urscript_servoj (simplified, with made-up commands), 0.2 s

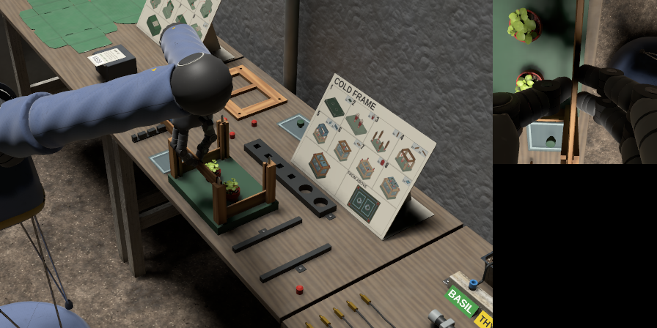R joints 131 50 -126 134 -71 17 -11, 553 -276 957, -1 -1 -100, -100 0 1, 1, tips 0 -12 176, 15 11 178, -15 11 178. Torso joints 595. Base. Camera -245 -1785 2237, 43 67 -61, 84 -54 -1
servoj([2.2871, 0.8649, -2.1906, 2.3415, -1.2471, 0.2911, -0.1944])
rq_move(254)
set_thumb([0.000, -0.012, 0.176])
set_index([0.015, 0.011, 0.178])
set_middle([-0.015, 0.011, 0.178])
set_torso([0.595])
set_base([0.000, 0.000, 0.0000])

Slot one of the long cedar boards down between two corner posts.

servoj([2.2249, 0.8645, -2.2105, 2.3423, -1.2187, 0.2152, -0.1929])
rq_move(255)
set_thumb([0.000, 0.000, 0.171])
set_index([0.015, -0.001, 0.173])
set_middle([-0.015, -0.001, 0.173])
set_base([0.000, 0.000, -0.0005])
